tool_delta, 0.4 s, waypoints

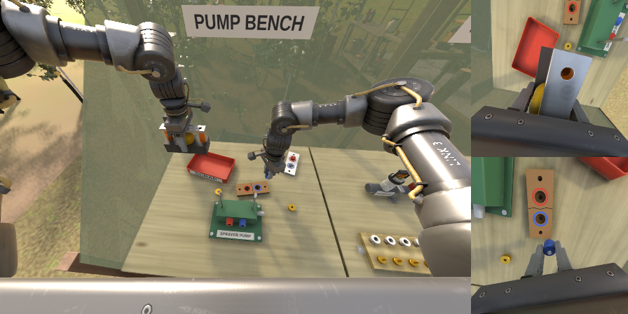R 141 564 379, 0 100 0, -36 0 93, 22. L -171 392 399, 0 100 0, -9 0 -100, 56. Base. Head 0 50. Camera 649, 0 77 64, 100 0 0

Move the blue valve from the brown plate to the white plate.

R383528500499500445478 L500500498500500500490 B500500500
